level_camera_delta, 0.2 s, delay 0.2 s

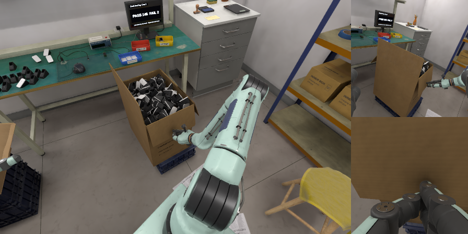R -14 921 661, -59 59 56, 77 18 62, 0, tips 0 19 174, 15 26 191, -15 26 192. L -528 468 266, 46 22 86, 87 -29 -39, 152, tips 0 92 177, 15 -91 178, -15 -91 178. Camera 1494, 0 75 66, 100 0 0

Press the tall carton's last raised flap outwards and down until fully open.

R511456481499496501500t500525479i500495499m500495500 L500500500
